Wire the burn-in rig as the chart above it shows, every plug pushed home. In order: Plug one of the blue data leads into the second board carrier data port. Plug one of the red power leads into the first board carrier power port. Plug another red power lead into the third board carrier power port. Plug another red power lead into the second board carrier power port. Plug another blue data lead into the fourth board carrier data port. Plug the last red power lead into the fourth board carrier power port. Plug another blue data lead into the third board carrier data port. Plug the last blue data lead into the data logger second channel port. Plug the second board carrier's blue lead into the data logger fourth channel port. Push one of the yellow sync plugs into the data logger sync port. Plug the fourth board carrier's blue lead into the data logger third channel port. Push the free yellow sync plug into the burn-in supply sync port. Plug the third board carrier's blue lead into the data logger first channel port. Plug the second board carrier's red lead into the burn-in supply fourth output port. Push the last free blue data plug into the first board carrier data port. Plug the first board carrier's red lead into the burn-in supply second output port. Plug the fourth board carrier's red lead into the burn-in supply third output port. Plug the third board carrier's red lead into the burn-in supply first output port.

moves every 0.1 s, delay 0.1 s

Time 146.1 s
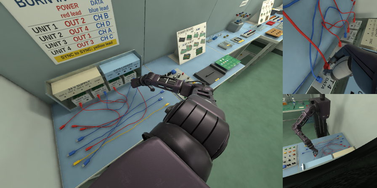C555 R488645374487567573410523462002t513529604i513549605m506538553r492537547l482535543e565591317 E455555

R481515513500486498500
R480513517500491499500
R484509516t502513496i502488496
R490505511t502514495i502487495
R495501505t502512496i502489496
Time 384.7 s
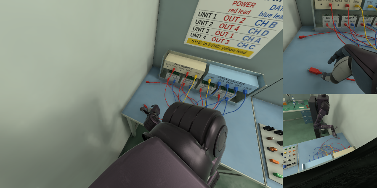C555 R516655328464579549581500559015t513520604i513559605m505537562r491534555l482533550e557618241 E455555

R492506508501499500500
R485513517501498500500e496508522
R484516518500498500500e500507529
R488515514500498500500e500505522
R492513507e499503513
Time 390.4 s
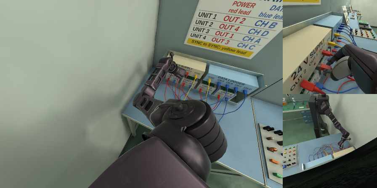C555 R571624381527581553589500455003t513528604i514550606m505537553r492536547l482535543e503607312 E455555

R501498503498505501500
R501499502
R501499502
R501498501
R501499501
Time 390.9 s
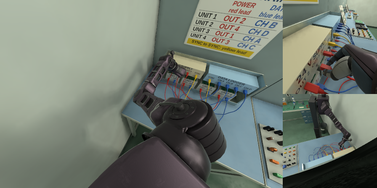C555 R572624383529582550587500450003t513528604i513550605m505537554r492536548l482535543e504604315 E455555

R501499501500499500500
R501500501503498498500
R501501500508497495500
R499502500512497494500t501507498i501493498
R499501500514497493500t502509497i502491497m500501499
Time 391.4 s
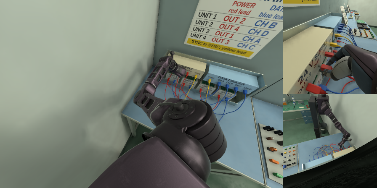C555 R572624384530578554588500452003t512528604i513550605m505537554r492536548l482535543e504606314 E455555

R499501500512498494500t502510496i502490496
Rt502511496i502488495r499500499
Rt502512496i502486495m500500499l500500499
Ri502486495
Rt503513496r500501499
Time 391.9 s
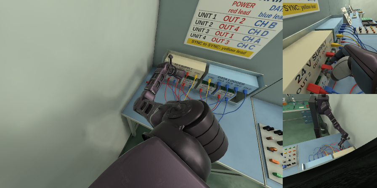C555 R572624384534567566589500455002t512529604i513550605m505538553r491536548l482535543e504611308 E455555

hold
R500499502t504518493i504481492
R500499504t504519493i504480491
R501499506t504520492i504479490
R501499507
hold
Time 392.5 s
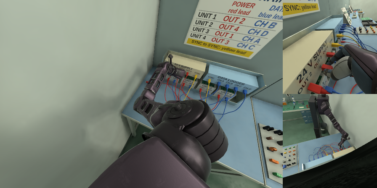C555 R573624385534567566589500454001t512530604i513549605m505538553r491536547l482535543e504610310 E455555

hold
hold
R500501507t506527487i506471484
R499501509t506528486i506470483
R499501510t507529485i506469482
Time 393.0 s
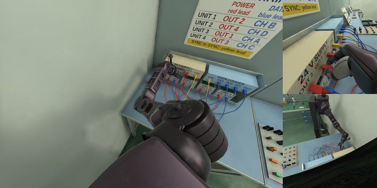C555 R573624386534567566589500454001t511530603i513550605m505538553r491536547l482535543e505610310 E455555

R499501512i507470483
R499501513
R499501514t506528485i507469482
R498501514
R497502513
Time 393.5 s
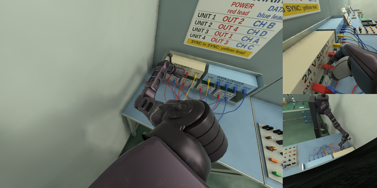C555 R572623388534567566589500454000t509533602i513552605m505538553r491536547l482535543e505609313 E455555

R496502512
R497502511
R499503507
R500503502
R502503498
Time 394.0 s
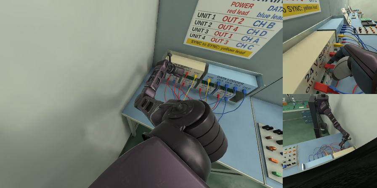C555 R572623389535567566589500454000t507535601i513554606m505538553r491536547l482535543e505609312 E455555

R503502496
hold
R500500499
hold
hold
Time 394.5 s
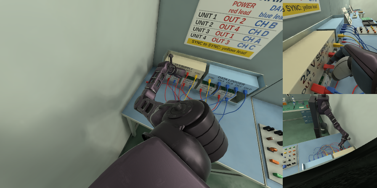C555 R573624386534567566589500455000t508533602i513552605m505538553r491536547l482535543e505610309 E455555

R498500501t509528484i507464479
R497500503t510529483i508464478
R497500505t509529484
R498500508
R498501509
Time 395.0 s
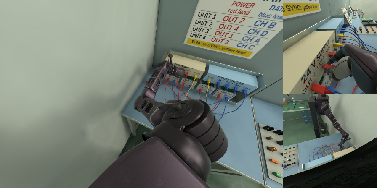C555 R572624387534567566589500454000t507534601i513552606m505538553r491536547l482535543e505609311 E455555

R498501510
hold
R498502509
Rt512525486
hold
Rt511526485i509461477
R497502509
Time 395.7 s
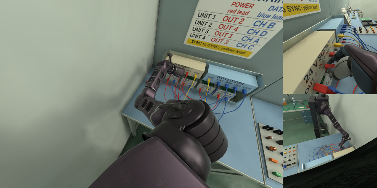C555 R572623389534567566589500454000t506536601i513554606m505538553r491536547l482535543e505609312 E455555

R496502510
R495502511
hold
R495503511
R495503511501498500500
